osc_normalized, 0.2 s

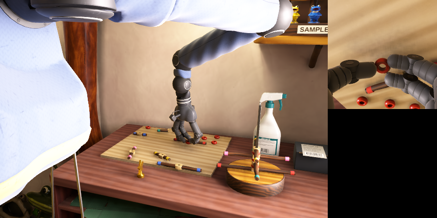R 821 -156 39, 15 -7 -99, 43 90 0, 13, tips 0 -20 159, 15 16 160, -15 14 160. Base. Camera -331 -591 524, 87 42 -27, 43 -90 0

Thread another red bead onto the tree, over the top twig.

[-0.050, -0.086, 0.171, 0.006, 0.002, 0.051, 0.87, 0.000, 0.000, 0.000, 0.000, 0.000, 0.000, 0.000, 0.000, 0.000, 0.000, 0.000, 0.000]
